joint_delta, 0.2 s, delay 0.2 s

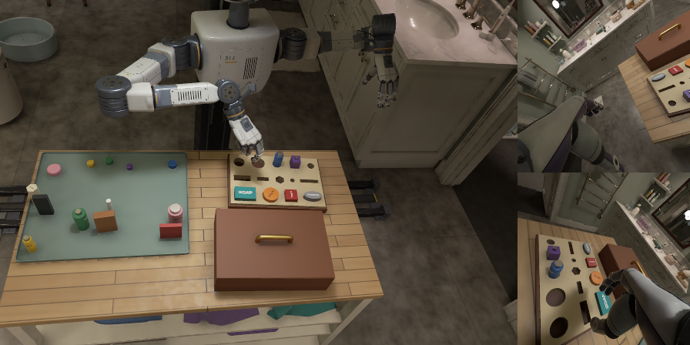R joints 103 44 -90 131 -111 72 -117, 447 -67 154, 2 0 -100, 87 48 2, 49, tips 15 15 124, 24 79 125, 7 79 126, -10 40 65, -22 40 59. L joints 94 88 -50 121 93 -97 33, 400 391 299, 0 0 -100, -100 0 0, 96, tips 15 12 123, 21 -106 124, 4 -106 125, -13 -107 122, -28 -104 102. Torso joints 621. Base. Camera 1244 -475 1153, -55 32 -77, 33 93 15

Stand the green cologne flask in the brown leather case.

R509682489521524490421501t500500500i500500500m500499500r500500500l500499501 L500500500500500499500500 B500500500
